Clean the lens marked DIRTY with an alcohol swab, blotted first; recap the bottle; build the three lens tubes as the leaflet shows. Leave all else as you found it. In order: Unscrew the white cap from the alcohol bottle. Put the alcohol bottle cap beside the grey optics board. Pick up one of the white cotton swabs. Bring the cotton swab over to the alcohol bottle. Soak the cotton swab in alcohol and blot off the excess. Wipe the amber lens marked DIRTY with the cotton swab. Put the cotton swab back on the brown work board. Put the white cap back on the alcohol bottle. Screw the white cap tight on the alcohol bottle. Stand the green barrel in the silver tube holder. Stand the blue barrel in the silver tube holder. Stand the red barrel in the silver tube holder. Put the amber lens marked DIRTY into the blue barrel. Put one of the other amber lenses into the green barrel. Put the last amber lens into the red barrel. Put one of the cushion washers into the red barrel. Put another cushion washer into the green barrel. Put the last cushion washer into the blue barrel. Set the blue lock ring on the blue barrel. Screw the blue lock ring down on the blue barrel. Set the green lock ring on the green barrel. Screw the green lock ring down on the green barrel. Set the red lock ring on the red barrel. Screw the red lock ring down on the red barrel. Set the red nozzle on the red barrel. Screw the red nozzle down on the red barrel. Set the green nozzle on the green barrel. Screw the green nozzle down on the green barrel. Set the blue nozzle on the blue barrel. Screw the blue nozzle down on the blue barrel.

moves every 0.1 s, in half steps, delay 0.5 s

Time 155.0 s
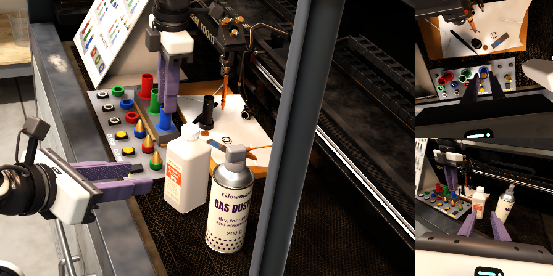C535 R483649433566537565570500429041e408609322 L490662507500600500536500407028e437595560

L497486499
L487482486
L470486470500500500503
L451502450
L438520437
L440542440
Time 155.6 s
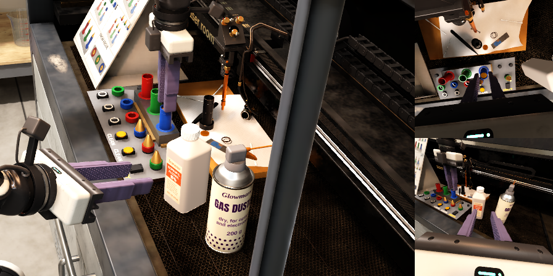C535 R483649433566537565570500429041e408609322 L490661507500600500536500407027e437595560

L453556454
L473552473498500501500
L487540486
L494528496e503504496
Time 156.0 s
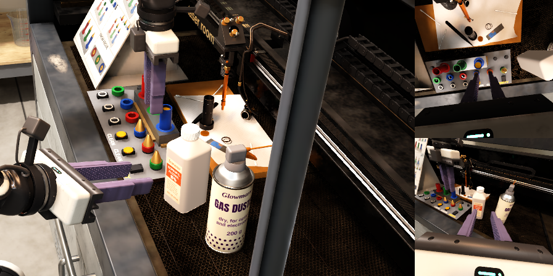C535 R483649433566537565570500429041e408609322 L482660499500600500536500407029e437594560

L499516498
L500508500
L500506500
hold
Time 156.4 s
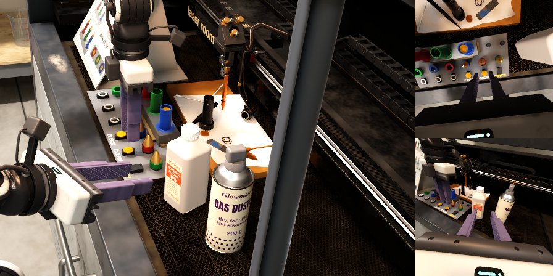C535 R483650433566537565570500429041e408609322 L474669491500600500536500407030e439598558

hold
hold
L500510500
L500520500
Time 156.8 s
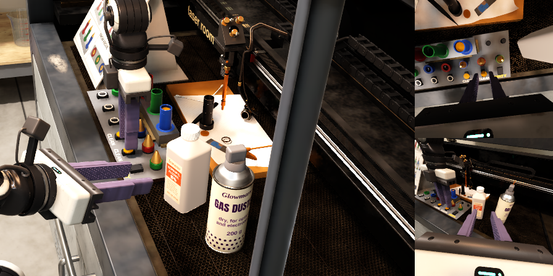C535 R483649433566537565570500429041e408609322 L473674490500600500536500407030e440598558

L500520500
L500514500
L500510500
L500506500
hold
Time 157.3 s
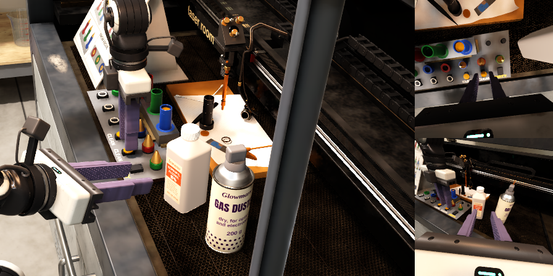C535 R483649433566537565570500429041e408609322 L473675490500600500536500407030e440599558

hold
L500500500500500500486
hold
hold
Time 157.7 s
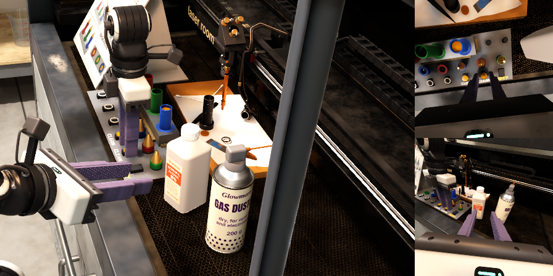C535 R483649433566537565570500429041e408609322 L473678490500600500536500407030e440601557

hold
hold
L500500500500500500496
hold
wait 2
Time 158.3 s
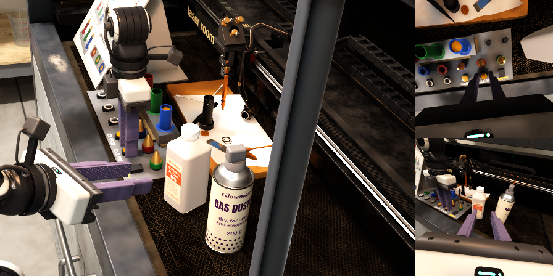C535 R483649433566537565570500429041e408609322 L473679490500600500536500407019e440601557

hold
L500490500
L499474503
L503446512
L510426529
L519426557
L528438584
L533458600
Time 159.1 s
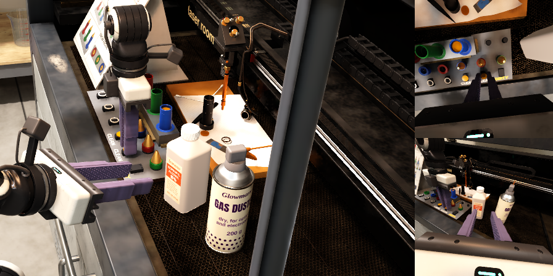C535 R483649433566537565570500429041e408609322 L473677490500600500536500407018e440600557

L534476601
L528492584e472498525
L521502561
L512506534
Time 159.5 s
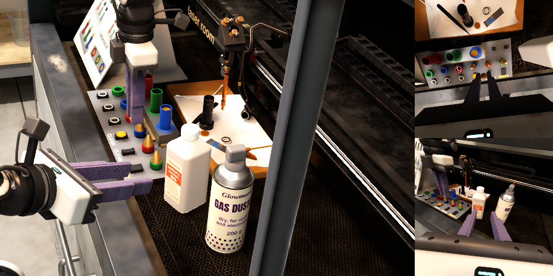C535 R483649433566537565570500429041e408609322 L476662500500600500536499407018e436596562

L505508515
L503504505
hold
hold
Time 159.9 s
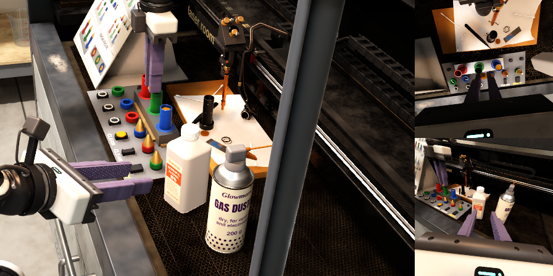C535 R483649433566537565570500429041e408609322 L483658519500600499536499407018e428595570

hold
hold
L500510500
L503516501
L503516501
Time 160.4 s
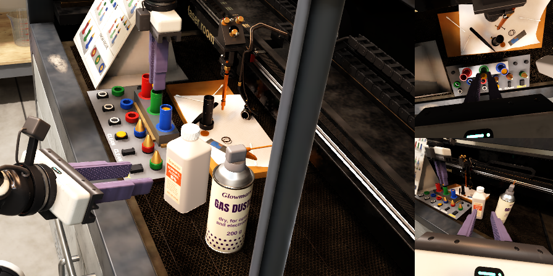C535 R483649433566537565570500428041e408609322 L484659523500600500536500407018e427596571

L500510500
hold
hold
hold
L500500500500500500510
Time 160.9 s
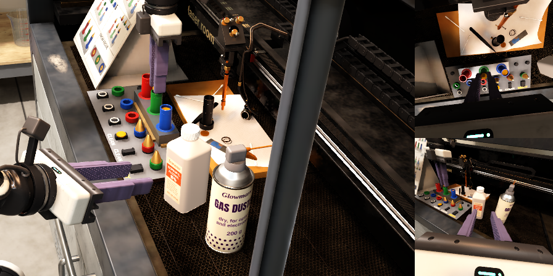C535 R483649433566537565570500429041e408609322 L485661523500600500536500407018e427596571

L500500500500500500509
hold
hold
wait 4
L500492500
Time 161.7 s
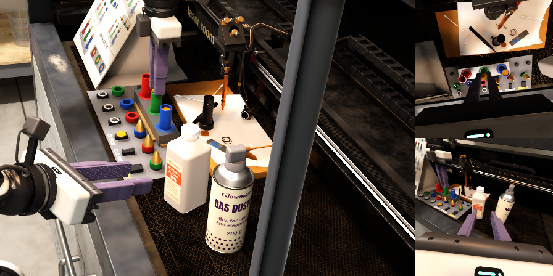C535 R483649433566537565570500429041e408609322 L484662523500600500536500407018e427597571

L498484496
L488482484
L471488468500500500503
L454502447
L442518432
L443540434
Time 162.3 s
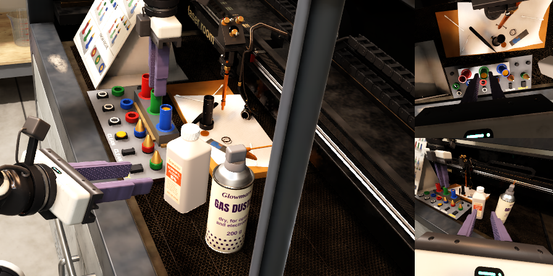C535 R483649433566537565570500429041e408609322 L484661523500600500536500407027e427597571

L454556447e512508492
L473554467e510508493
L488540484e505512497
L495526494e504512498
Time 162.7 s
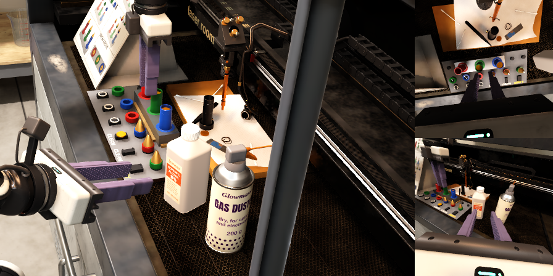C535 R483649433566537565570500429041e408609322 L478659516500600500536500407027e427596571

L499516498
L500510500
hold
L501502502
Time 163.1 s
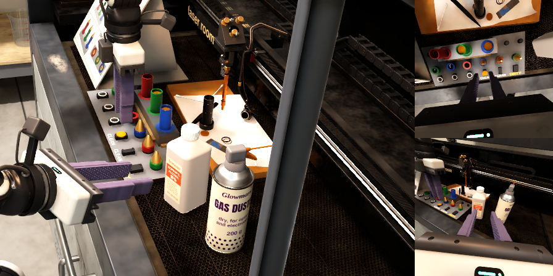C535 R483649433566537565570500428041e408609322 L469669505501600500536500407030e430597569

hold
hold
hold
L498510501
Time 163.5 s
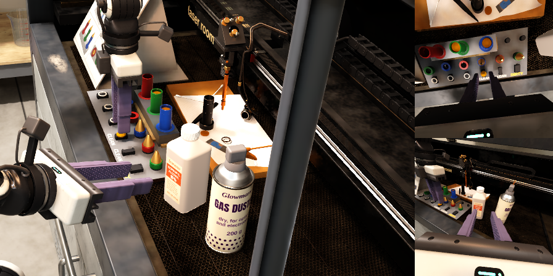C535 R483649433566537565570500429041e408609322 L468674504500600500536500407030e430599568

L498520501
L500522500
L499516498
L499510498
L500506500
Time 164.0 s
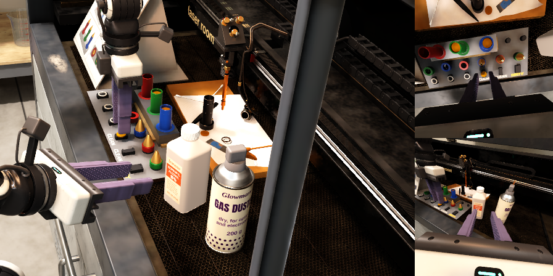C535 R483649433566537565570500429041e408609322 L468674504500600500536500407030e430599569

hold
hold
L500500500500500500486
hold
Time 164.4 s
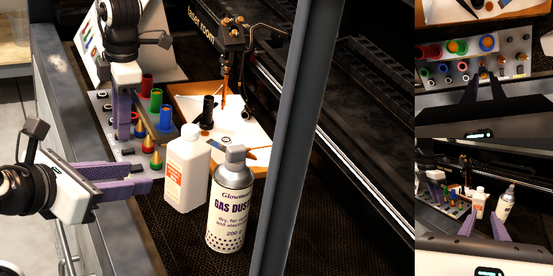C535 R483649433566537565570500428041e408609322 L468678504500600500536500407030e430601569

hold
hold
L500498500500500500495
hold
hold
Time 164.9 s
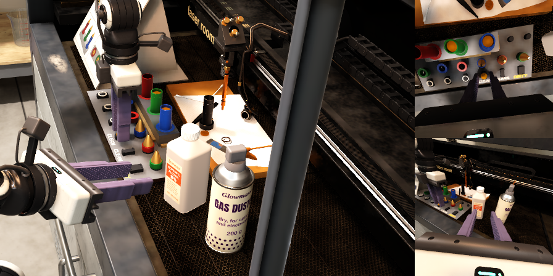C535 R483649433566537565570500429041e408609322 L468679504500600500536500407030e430602569

hold
L500490500
L501474502
L504446513
